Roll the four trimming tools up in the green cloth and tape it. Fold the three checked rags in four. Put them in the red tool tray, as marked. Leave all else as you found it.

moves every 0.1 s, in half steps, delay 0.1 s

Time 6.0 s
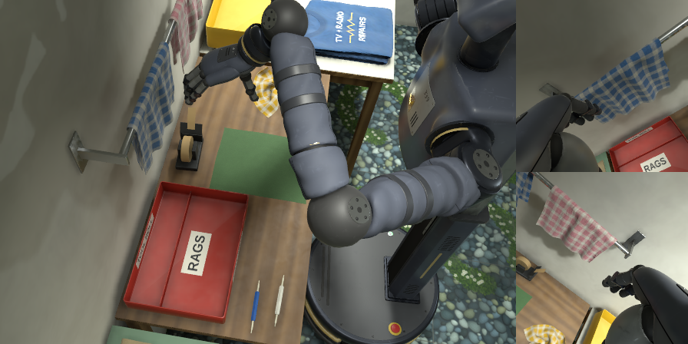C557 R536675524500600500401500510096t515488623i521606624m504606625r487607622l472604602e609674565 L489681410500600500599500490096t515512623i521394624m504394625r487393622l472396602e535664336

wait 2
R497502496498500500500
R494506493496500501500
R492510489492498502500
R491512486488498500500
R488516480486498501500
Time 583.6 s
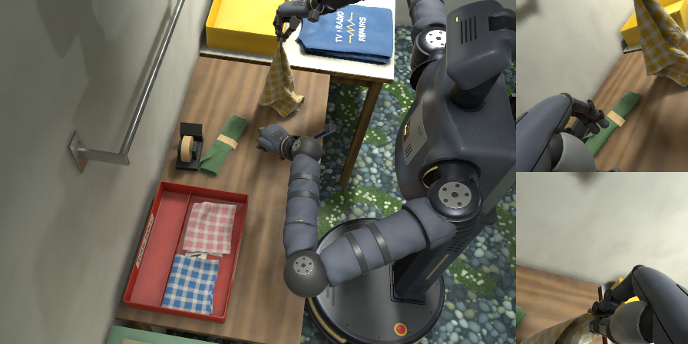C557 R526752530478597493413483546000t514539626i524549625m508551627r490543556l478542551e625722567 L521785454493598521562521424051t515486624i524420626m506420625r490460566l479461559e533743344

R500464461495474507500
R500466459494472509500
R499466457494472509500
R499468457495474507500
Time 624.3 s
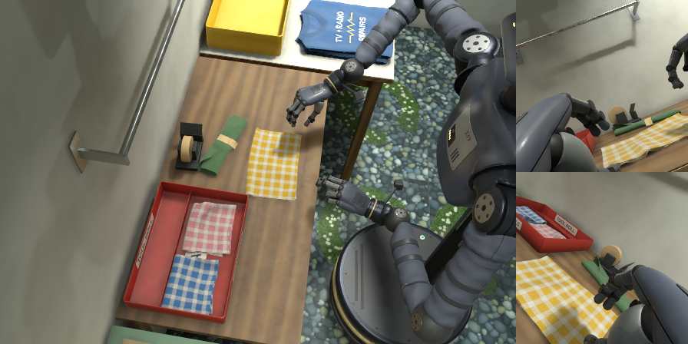C557 R542808494470590470412461472039t515520624i524574625m507574625r490540566l479539560e632736562 L561814439432555548559580491044t515482624i524424625m506424625r490460566l478461559e613795334

R460492486517480482500t500498500i500501500 L527502505500502508500t500503500i500498500m500498500e505504503
R463496487520478486500 L527504505502500508500i500498500m500498500e506506507
R467498486520478488500 L526504505502500508500
R478500492513484493500 L519502504
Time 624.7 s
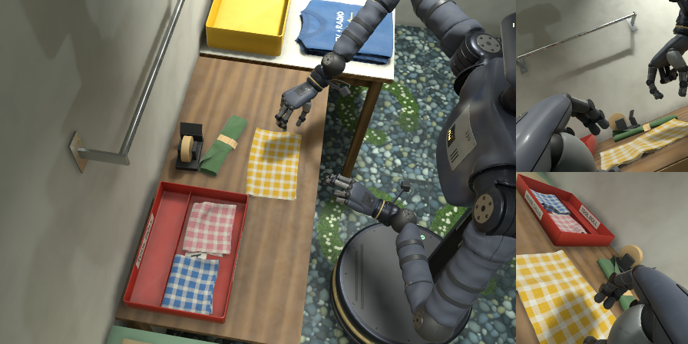C557 R535807492485596478415476454042t514518624i524575625m507575625r490540566l479539560e613721557 L567815441429551549554584491049t515485624i524421625m507421625r490460566l478461559e614796335

R491500498e481488488 L509500502500500502500
Re500506500
Re505508503
Re505508505
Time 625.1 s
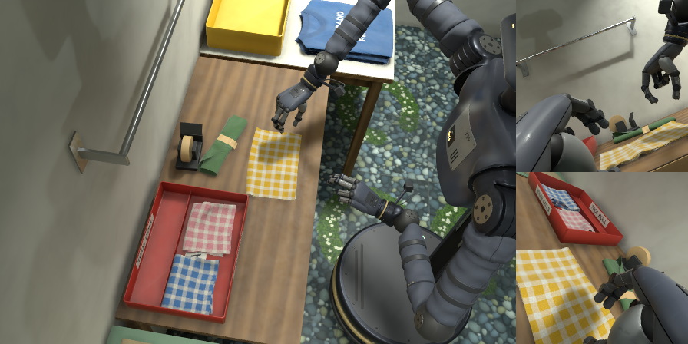C557 R533807491488597481417479449043t514518624i524575625m507576625r490540566l479539560e606715553 L568815441428550549553585491049t515485624i524421625m507421625r490460566l478461559e616797336

Re505510503
Re505510503
Re507514505
Re507514505
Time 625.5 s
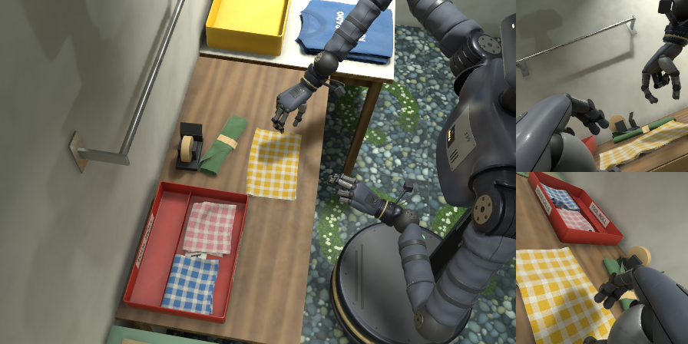C557 R533807491488597480417479449043t514518624i524575625m507576625r490540566l479539560e608718555 L568814441428550549553585491049t514485624i524421625m507421625r490460566l478461559e616796336

Re509516506
Re509514506
Re511520506
Re512524508
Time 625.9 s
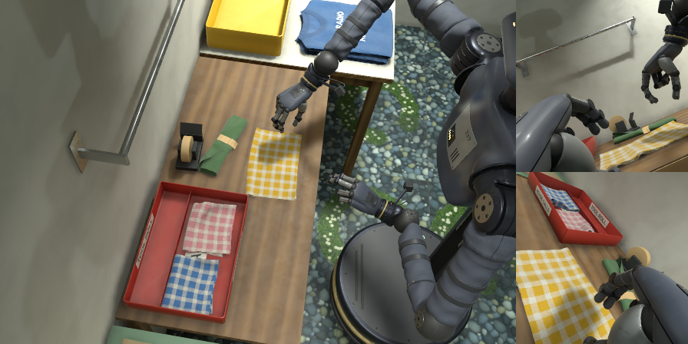C557 R533807491488597481416479449043t514518624i524575625m507576625r490540566l479539560e609720555 L568814441428550549553585491049t514485624i524421625m507421625r490460566l478461559e616796336

Re514524507
Re518526507
Re518536507
Re520538506
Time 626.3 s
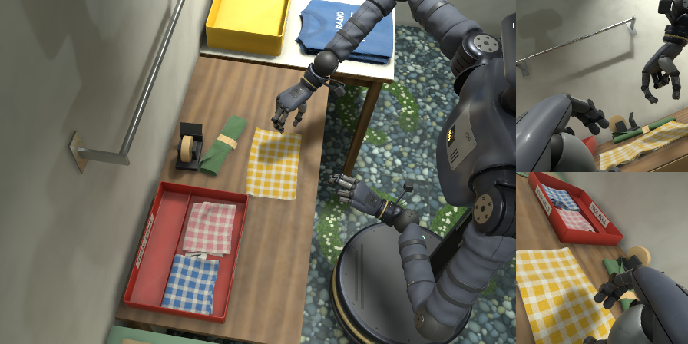C557 R533807491488597481416479449043t514518624i524575625m507576625r490540566l479539560e613727557 L568815441428550549553585491049t514485624i524421625m507421625r490460566l478461559e616797336

R500500500e517536505
Re519536504
R498500498502498500500i500501500m500501500e513532502 L502502500t501502500i500499500m500499500
R486504493509490496500e484516491 L511504502500500502500
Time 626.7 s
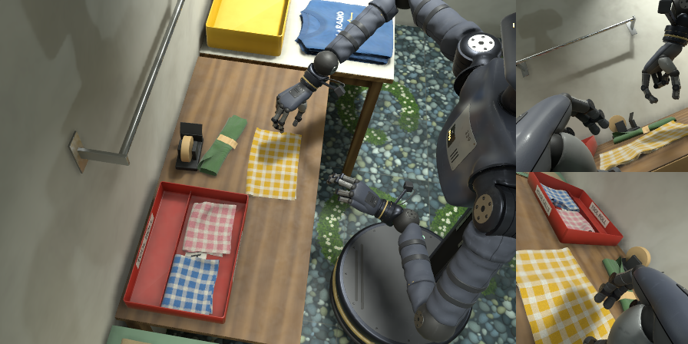C557 R533807491488598481417480448043t514518624i524576625m507576625r490540566l479539560e617734558 L568815441428550549553585491050t515486624i524421625m507421625r490460566l478461559e616796336

R474510483515480493500t501499500i500501500m500501500e453502479 L522508506501500506500t500503500i500498500m500498500
R465512477519476492500i500501500m500501500e441502471 L526510509501500506500
R467516478519474492500t500498500i500501500m500501500e440504467 L526510509501500506500t500502500i500498500m500498500
R471516479517476492500t500499500 L522510508501500506500i500498500m500498500
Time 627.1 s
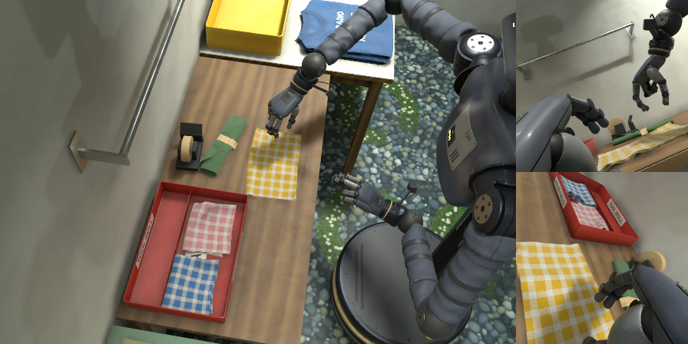C557 R528809488495599490424490436045t515517624i524577625m507577625r490540566l479539560e609735555 L573816442427547549550586492054t515488624i524419625m507419625r490460566l478461559e617798338

R476514482515480493500 L520510508501500506500
R481512488511486496500 L514508507501500504500
R488508492507492496500 L509504504
R495504497 L504502501
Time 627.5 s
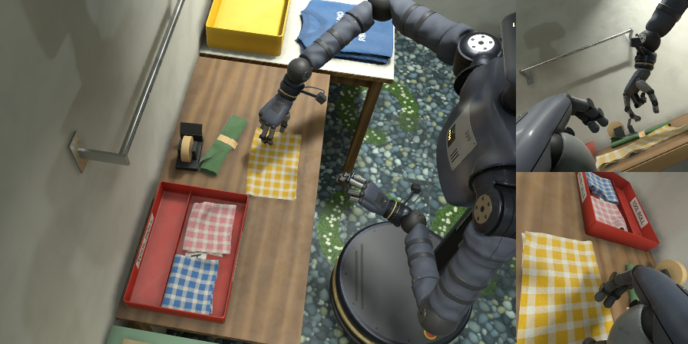C557 R523812485500600500433500426046t515516624i524577625m507577625r490540566l479539560e599736548 L576818444425544549547588493057t515489624i524418625m507417625r490460566l478461559e619799340

hold
hold
hold
R503524495500494502500
R506548491500488502500
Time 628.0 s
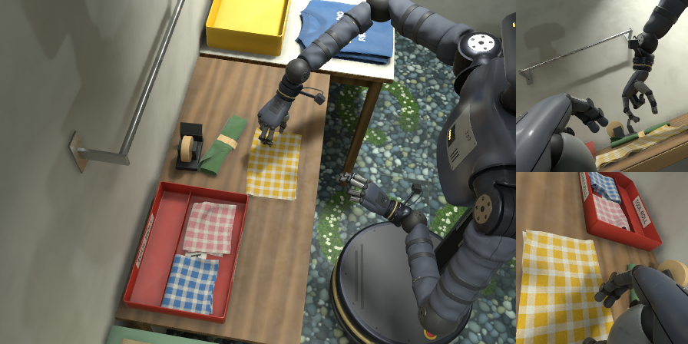C557 R523812485501600501433501425046t515516624i524577625m507577625r490540566l479539560e598736547 L577818444425544549547588492057t515489624i524417625m507417625r490460566l478461559e619799340

R508560488500486500500
R506554489500488500500
R505534493
R501512496
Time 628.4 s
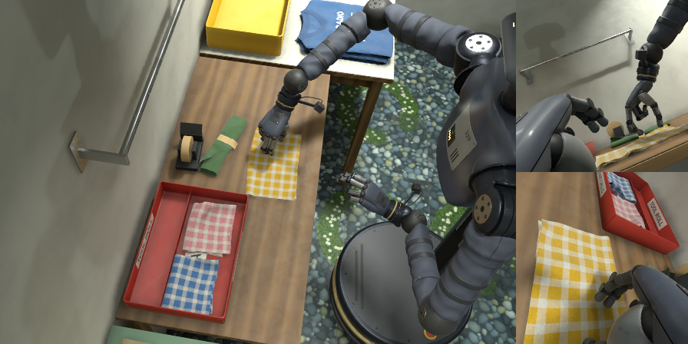C557 R525824483501600501441501420046t515516624i524577625m507577625r490540566l479539560e596744544 L576818444425544549547588492057t515489624i524417625m507417625r490460566l478461559e619799340

hold
hold
hold
R500502502500498500500
R500504500
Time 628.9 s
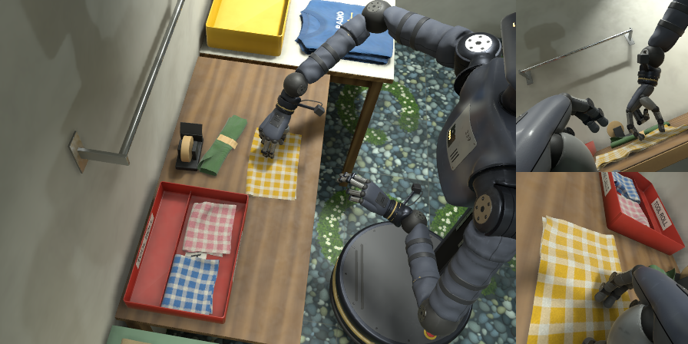C557 R525825482500600501441501419046t515516624i524577625m507577625r490540566l479539560e596744544 L576818444425544549547588492057t515489624i524417625m507417625r490460566l478461559e619799340

R500506500
R500508500
R502508500
R502508500
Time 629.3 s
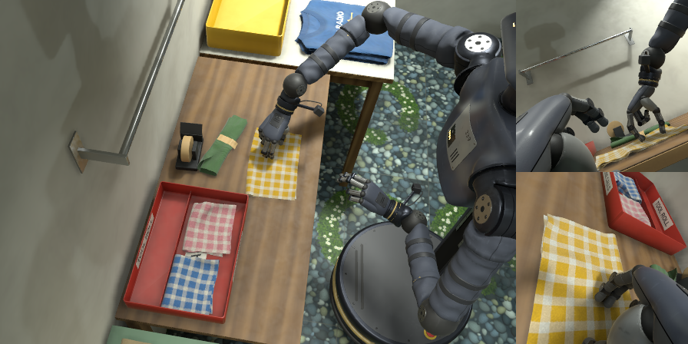C557 R524826482500600501441501419046t515516624i524577625m507577625r490540566l479539560e596745544 L576818444425544549547588492057t515489624i524417625m507417625r490460566l478461559e619799340

R502508500
R502510500e498498498
Ri500501500
R500500500m500501500
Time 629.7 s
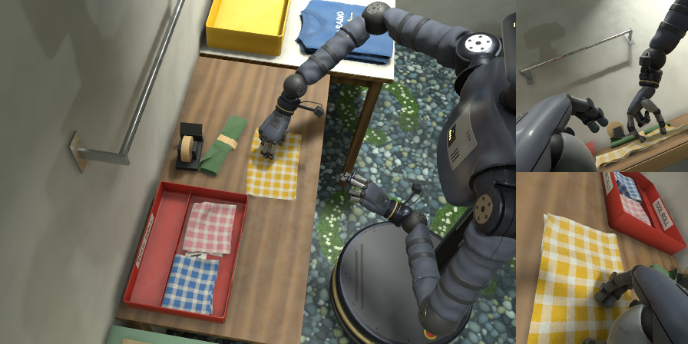C557 R524827482500600500441500419046t515516624i524577625m506577625r490540566l479539560e596745543 L577818444425544549547588492057t515489624i524417625m507417625r490460566l478461559e619799340

hold
R500502500500500500500
Rm500501501
hold
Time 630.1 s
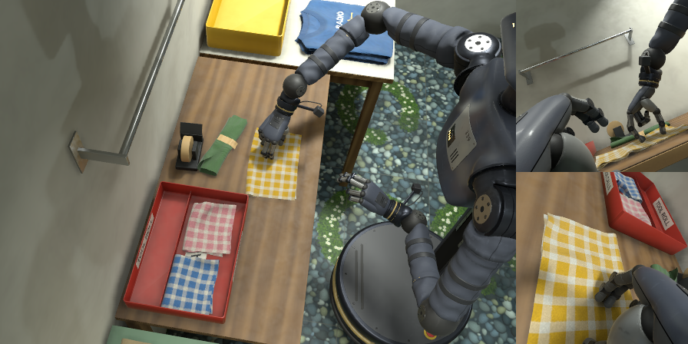C557 R524827482500600501441500419046t515516624i524577625m506577625r490540566l479539560e596744543 L576818444425544549547588492057t515489624i524417625m507417625r490460566l478461559e619799340

Ri500501501
R502502500
R504504501500504500500
R508506500500508498500
R513506502502512498500
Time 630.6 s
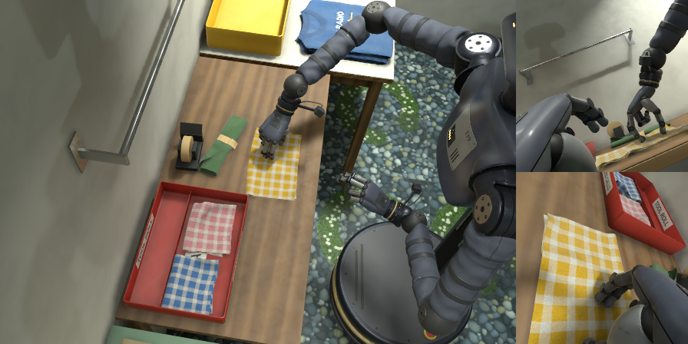C557 R525827482499600500441500420046t515516624i523577626m506578626r490540566l479539560e596744544 L576818444425544549547588492057t515489624i524417625m507417625r490460566l478461559e619799340

R515506501502518498500
R518508500502522498500
R520508500502524498500i501499499m499500500
R523508501502524498500
